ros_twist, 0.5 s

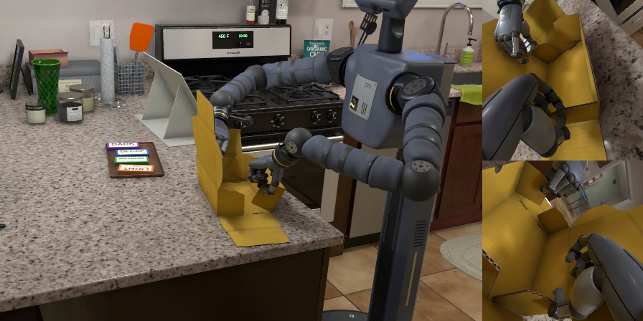R 562 -61 86, 42 23 -88, 2 96 27, 28, tips 16 17 106, 16 77 108, 6 44 74, -10 40 66, -21 39 60. L 467 132 65, 15 -5 -99, -25 96 -8, 0, tips 15 -38 105, 19 -52 109, 7 -44 63, -10 -41 57, -22 -41 52. Base. Camera 1048 1561 735, -31 -88 -35, -95 32 6

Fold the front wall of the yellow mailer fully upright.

right_twist: {linear: {x: 0.000, y: 0.000, z: 0.000}, angular: {x: 0.00, y: 0.00, z: 0.00}}
right_gripper: {position: 0.031}
right_thumb: {thumb_x: 0.002, thumb_y: -0.002, thumb_z: 0.001}
right_index: {index_x: 0.000, index_y: 0.000, index_z: 0.000}
right_middle: {middle_x: 0.000, middle_y: 0.000, middle_z: 0.000}
right_ring: {ring_x: 0.000, ring_y: 0.000, ring_z: 0.000}
right_little: {little_x: 0.000, little_y: 0.002, little_z: 0.000}
left_twist: {linear: {x: 0.056, y: -0.007, z: -0.048}, angular: {x: -0.21, y: 0.14, z: 0.32}}
left_gripper: {position: 0.000}
left_thumb: {thumb_x: 0.000, thumb_y: 0.000, thumb_z: 0.000}
left_index: {index_x: -0.001, index_y: 0.000, index_z: -0.002}
left_middle: {middle_x: 0.000, middle_y: 0.000, middle_z: 0.000}
left_ring: {ring_x: -0.001, ring_y: -0.002, ring_z: -0.002}
left_little: {little_x: -0.001, little_y: -0.002, little_z: -0.002}
cmd_vel: {linear: {x: 0.000, y: 0.000}, angular: {z: 0.000}}
